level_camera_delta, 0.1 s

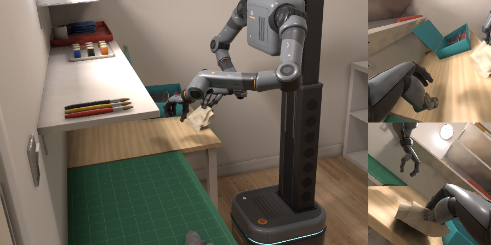R 66 706 1924, -61 76 -22, -71 -65 -27, 0, tips 16 37 125, 24 52 125, 6 53 127, -13 48 121. L -68 662 1703, -18 97 19, 69 26 -68, 40, tips 17 -18 123, 26 -75 125, 6 -75 125, -15 -76 121. Base. Camera 1581, -2 38 93, 100 6 0

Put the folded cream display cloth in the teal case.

R492480503502502493500t504532486i499482492m500487493r500500500 L500500500t500500500i500500500m500500500r500500500 B500500500
